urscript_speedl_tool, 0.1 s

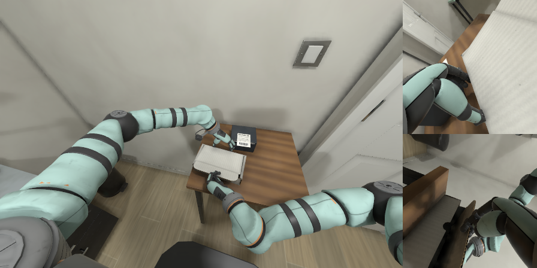R 41 464 243, 19 43 88, -95 -17 28, 0, tips 13 62 88, 17 37 102, 4 36 102. L 80 509 400, -1 100 0, -97 -1 23, 61, tips 13 -2 104, 18 -76 105, 3 -75 105. Base. Camera 1353, -3 71 70, 100 4 0

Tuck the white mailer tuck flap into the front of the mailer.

speedl(in_tool([0.021, 0.010, -0.051, 0.03, -0.08, 0.00]), a=5) # right
rq_move(255) # right
set_thumb([-0.021, -0.101, 0.021]) # right
set_index([0.008, 0.100, 0.027]) # right
set_middle([-0.011, 0.030, 0.000]) # right
speedl(in_tool([0.033, -0.005, 0.013, -0.01, 0.00, 0.22]), a=5) # left
rq_move(66) # left
set_thumb([0.000, 0.000, 0.000]) # left
set_index([0.000, 0.000, 0.000]) # left
set_middle([0.000, 0.000, 0.000]) # left
set_base([0.000, 0.000, 0.00])
